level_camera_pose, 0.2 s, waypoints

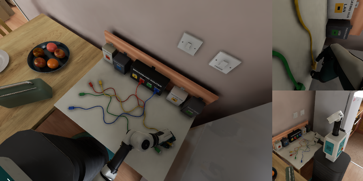R 241 773 34, 62 64 -45, 59 0 81, 18, tips 15 23 125, 16 70 125, 6 43 74, -10 40 66, -22 39 59. Base. Camera 787, 6 91 41, 100 -7 0
R560693258562564455559500581018t500500500i500500500m500500500r500500500l500500500 B500500500

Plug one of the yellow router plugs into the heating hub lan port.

R560693258562564455559500581010t500506500i500495500
